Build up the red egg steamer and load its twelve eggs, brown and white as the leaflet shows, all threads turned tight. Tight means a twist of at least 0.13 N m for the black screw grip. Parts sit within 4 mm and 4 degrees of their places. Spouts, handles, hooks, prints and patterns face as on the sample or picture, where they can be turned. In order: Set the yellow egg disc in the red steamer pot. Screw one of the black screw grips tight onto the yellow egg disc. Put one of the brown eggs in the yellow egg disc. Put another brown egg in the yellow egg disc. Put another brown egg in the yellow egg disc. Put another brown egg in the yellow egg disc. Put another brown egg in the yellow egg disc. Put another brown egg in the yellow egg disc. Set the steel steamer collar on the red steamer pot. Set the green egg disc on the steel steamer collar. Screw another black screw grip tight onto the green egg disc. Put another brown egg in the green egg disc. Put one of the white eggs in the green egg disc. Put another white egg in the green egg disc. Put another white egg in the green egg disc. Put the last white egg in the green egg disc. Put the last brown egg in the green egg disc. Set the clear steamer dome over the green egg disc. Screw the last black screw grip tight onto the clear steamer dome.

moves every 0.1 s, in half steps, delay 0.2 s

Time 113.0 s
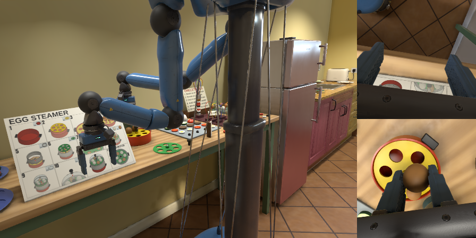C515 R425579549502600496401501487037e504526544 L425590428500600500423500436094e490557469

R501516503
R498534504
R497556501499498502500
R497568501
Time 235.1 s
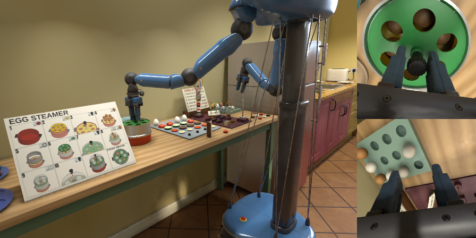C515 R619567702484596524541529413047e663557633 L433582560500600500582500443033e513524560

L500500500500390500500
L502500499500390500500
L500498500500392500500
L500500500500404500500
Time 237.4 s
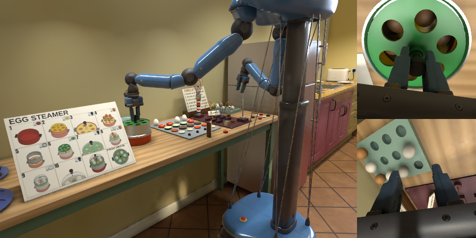C515 R620567702484596524541529413047e663557633 L433582560500600500593500537023e513524560

L500506500500610500500
L500506500500610500500
L500506500500612500500
L500506500500612500500
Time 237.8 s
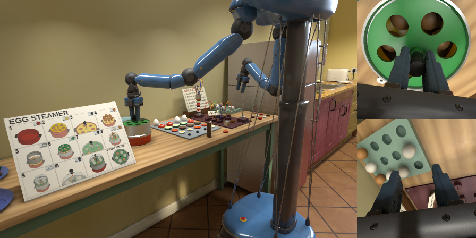C515 R620567702484596524541529413047e663557633 L433582560500600500594500465023e513524560

L500506500500610500500
L500506500500610500500
L500506500500612500500
L500506500500612500500
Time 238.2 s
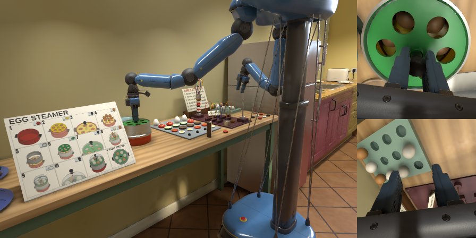C515 R620567702484596524541529413047e663557633 L433582560500600500526500403023e513524560

L500506500500610500500
L500506500500610500500
L500506500500612500500
L498506501500612500500
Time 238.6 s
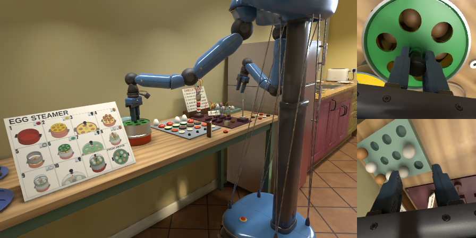C515 R620567702484596524541529413047e663557633 L433582560500600500445500416023e513524560

L498506501500612500500
L500506500500612500500
L500506500500610500500
L500506500500610500500
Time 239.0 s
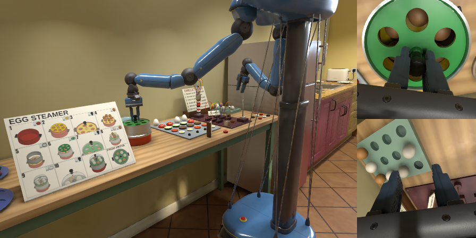C515 R620567702484596524541529413047e663557633 L433582560500600500401500486023e513524560

L500506500500612500500
L500506500500612500500
L500506500500608500500
L500506500500596500500
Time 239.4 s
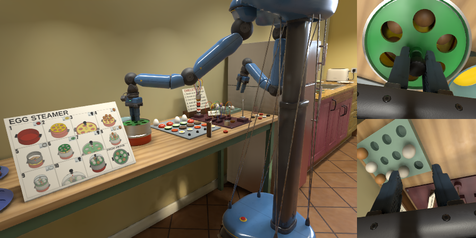C515 R620567702484596524541529413047e663557633 L433582560500600500424500565023e512523560

L500506500500578500500
L500504500500546500500
L500502500500516500510
L500500500
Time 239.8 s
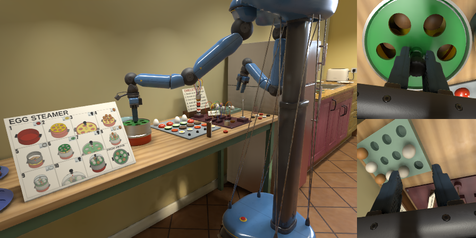C515 R620567702484596524541529413047e663557633 L433582560500600500479500598023e512523560

hold
hold
hold
L500500500
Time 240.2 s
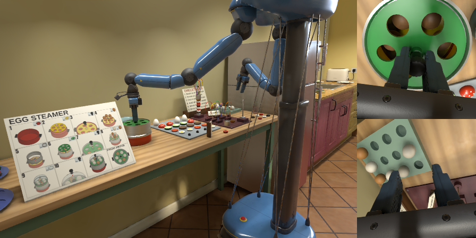C515 R619567702484596524541529413047e663557633 L433582560500600500482500598030e513524560

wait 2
L500500500500468500500
L500500500500432500500
L500498500500408500500
L500498500500396500500
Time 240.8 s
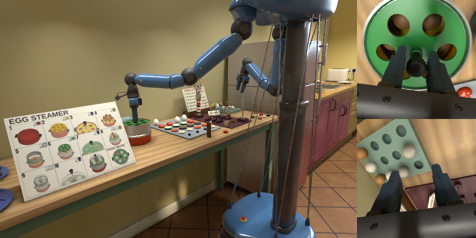C515 R619567702484596524541529413047e663557633 L433582560500600500472500596033e513524560

L502498499500404500500
L502500499500422500467
L500500500500454500500
hold
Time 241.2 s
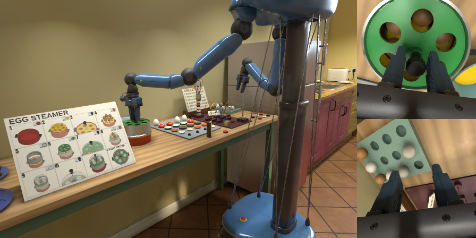C515 R619567702484596524541529413047e663557633 L433582560500600500420500560033e513524560

hold
hold
hold
L503502500
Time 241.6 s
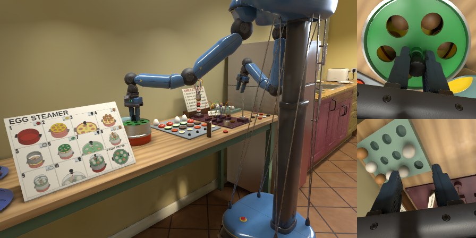C515 R619567702484596524541529413047e663557633 L433582560500600500406500535023e512523560

L503508500
L504516499500500500500
L504518499
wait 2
L503518500500526500500
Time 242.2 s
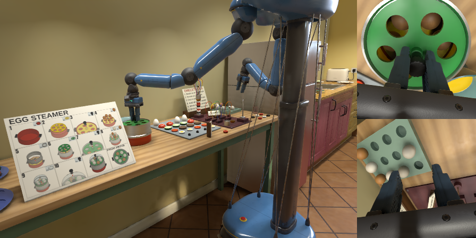C515 R620567703484596524540529413047e663557633 L433582560500600500406500535023e512523560

L503518500500552500500
L503518500500570500500
L503518500500580500500
L503518500500576500500
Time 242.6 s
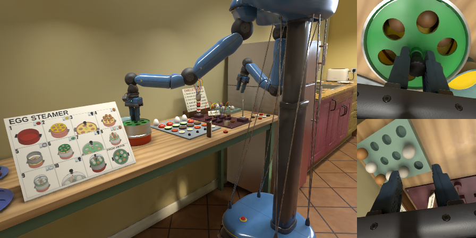C515 R620567702484596524541529413047e663557633 L433582560500600500415500552023e512523560

L504518499500562500500
L504518499500536500500
L503518500500514500500
hold
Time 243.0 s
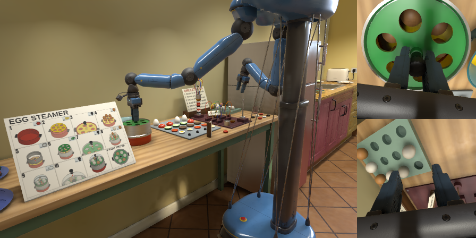C515 R620567703484596524541529413047e663557633 L433582560500600500453500588023e513524560

hold
L500508500
L500500500500502497500
L499498498502488499500
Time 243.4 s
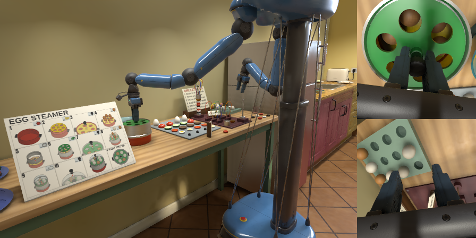C515 R620567703484596524540529413047e663557633 L433582560499600500457500590023e513524560

L497498500500476500500
L500500500500482500500
L500500500500494500518
L502500499
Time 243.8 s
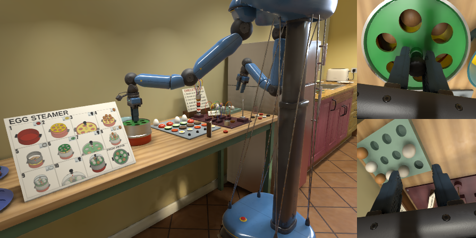C515 R619567702484596524541529413047e663557633 L433582560500600500448500586023e513524560

hold
hold
hold
L500500500
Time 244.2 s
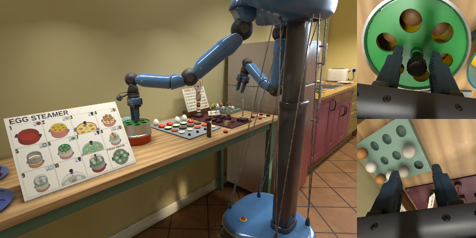C515 R619567702484596524541529413047e663557633 L433582560500600500447500585041e513524560

hold
hold
R493506514499498498500 L502484499500494500500
R483516533496496498500 L503466497500488500500
R470528557493494495500 L512450495500480500500
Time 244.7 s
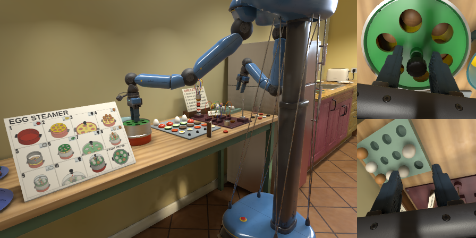C515 R619567702484596524541529413047e663557633 L433582560500600500447500585041e513524560

R460540576491492492500 L526444491500472500500
R455544586489490494500 L548464479500470500500
R455544589489490494500 L569494470500472500500
R457542588491490492500 L582512464500472500500
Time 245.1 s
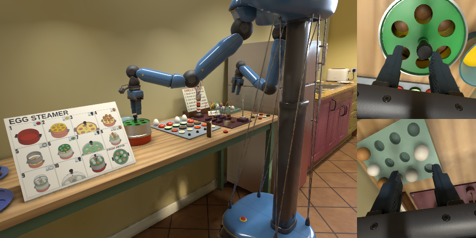C515 R612575717487598517547521414047e657555644 L437571558499600500433499574041e515526559

R455542586491490492500 L590520457501470502500
R454542587491492492500 L593524454501468507500
R455540586493492492500 L591526458501468510500
R462538578493492492500 L582524464499472508500
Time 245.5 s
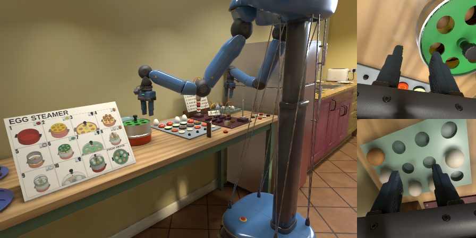C515 R602585736493599508554510416047e646549662 L455574549497600500418497557041e530540556

R467536568495492494500 L572522467498476504500
R470532557496492495500 L573522466501474502500
R479530540496494495500 L582522461503470500500
R488522523497496497500 L590524457502468499500
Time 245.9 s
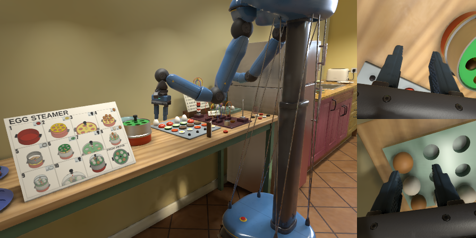C515 R594594753498600502559502420047e636535681 L473578541491600499408492538041e549550554

R495510510 L594526456500468497500
L595526457502468496500
L594524456502468493500
L592524457502468493500
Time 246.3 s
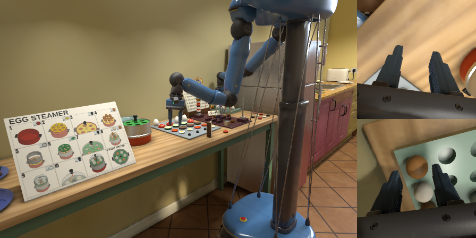C515 R591598757500600499561499421047e631525689 L493584532492600498401492514041e566555555

R500500500 L588524458502470493500
L578522465503474492500
L556516476502480493500
L531510484500488497500
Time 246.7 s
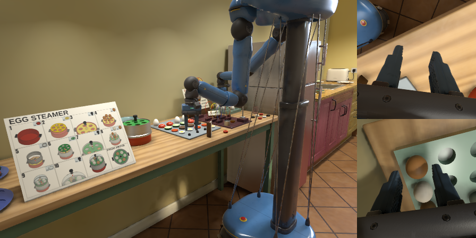C515 R591597757500600500561500421047e631525689 L513589523497600499401497490041e580557559

L513504491
hold
hold
hold
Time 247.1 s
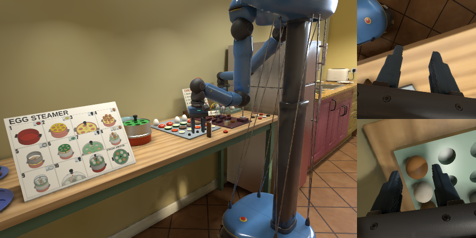C515 R591597757500600500561500421047e631525689 L520591520499600500402499483041e584557561

hold
hold
R503500500
hold
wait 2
